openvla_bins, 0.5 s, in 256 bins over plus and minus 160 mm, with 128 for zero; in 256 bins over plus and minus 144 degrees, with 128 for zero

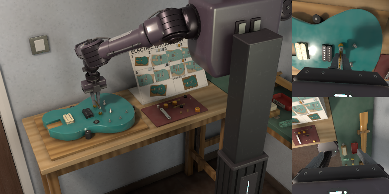R 509 -350 1748, 3 85 52, 93 -22 30, 110. L -243 23 1754, 3 85 53, 89 -27 37, 12. Base. Camera 1045, -3 -85 -52

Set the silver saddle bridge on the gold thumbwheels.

128 128 128 128 128 128 255 128 135 132 128 128 128 0 128 128 128
